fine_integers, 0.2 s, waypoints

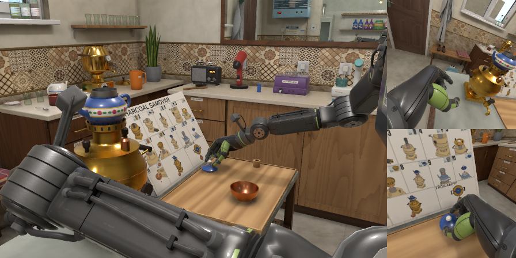R 565 -458 803, 46 44 -77, 69 -72 0, 24, tips 15 20 124, 15 74 125, 6 44 75, -10 40 66, -22 39 59. L 592 295 1035, 7 -81 -58, -100 -9 0, 24, tips 15 -20 124, 15 -74 125, 7 -44 74, -10 -40 66, -22 -39 59. Base. Camera 250 688 1279, 30 -91 -28, -95 -32 0
56510,-45783,80287,-25388,-10230,-9208,2351,1511,2011,12410,1539,7372,12519,617,4352,7462,-983,3961,6561,-2172,3922,5928,59244,29494,103461,17322,-15838,8963,2440,1495,-1960,12413,1512,-7431,12536,661,-4370,7386,-972,-4008,6614,-2168,-3916,5930,0,0,0

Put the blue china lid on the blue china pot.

56513,-45779,80290,-25387,-10228,-9208,1691,1504,2420,12409,1542,6874,12520,615,4354,7475,-989,3960,6561,-2156,3922,5913,59253,29490,103457,17316,-15834,8970,2429,1508,-1966,12414,1525,-7419,12546,661,-4373,7399,-973,-4012,6595,-2154,-3915,5933,-3,0,-2
